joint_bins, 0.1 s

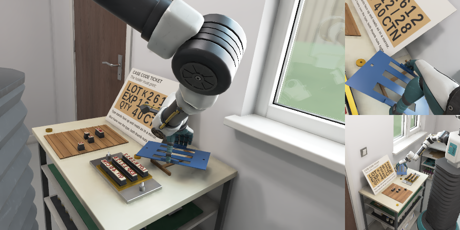R joints -43 60 96 6 -29 77, 273 -545 63, -1 0 -100, 87 -50 -1, 96, tips 14 -21 119, 21 114 119, 5 114 121, -12 114 117, -28 106 101. Torso joints 461. Base. Camera -436 -324 458, 91 -26 -33, -24 -97 11

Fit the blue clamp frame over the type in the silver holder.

130 121 138 123 108 137 255 128 128 128 128 128 128 128 128 128 128 128 128 128 128 128 128 128 128 128
